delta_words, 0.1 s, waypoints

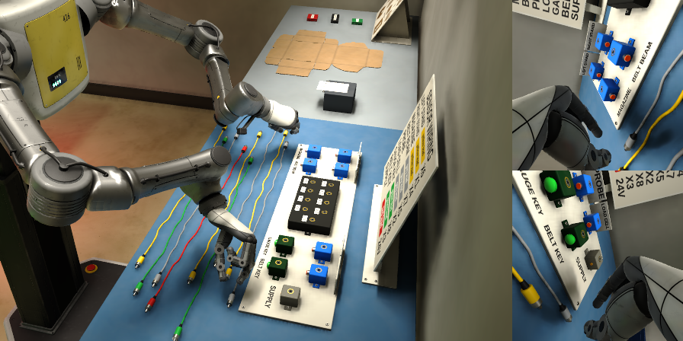R -48 860 830, -15 74 -65, 97 0 -22, 10, tips 15 31 134, 17 69 135, 7 47 80, -11 43 71. L 100 859 1459, 16 74 65, -97 0 23, 10, tips 15 -32 134, 17 -69 135, 7 -47 80, -11 -44 72. Base. Camera 926, 0 57 82, 100 -1 0

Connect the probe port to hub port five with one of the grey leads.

R down 3 tipnear 1 open 1t500501500i499500500m500500499r500501499 L left 1 down 3 near 1 tipaway 1 open 1t500500500i500501500m500500500r500500500 B500500500
